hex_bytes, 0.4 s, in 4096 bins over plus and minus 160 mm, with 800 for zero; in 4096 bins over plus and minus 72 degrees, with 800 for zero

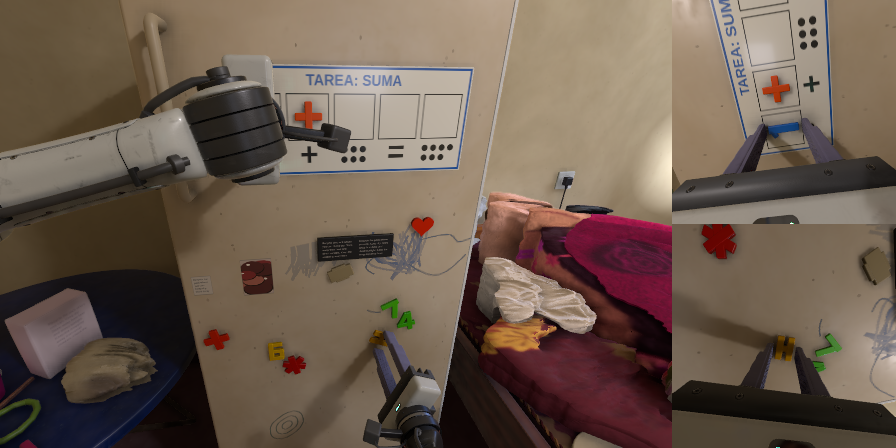R 107 498 515, -15 0 99, 40 -91 6, 40. L -111 23 491, -15 1 99, 0 100 -1, 65. Base. Head -2 22. Camera 1201, 0 37 93, 100 0 0

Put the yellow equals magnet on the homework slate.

81180A8517FE80180EAF28008008008008008007D2800800800800800
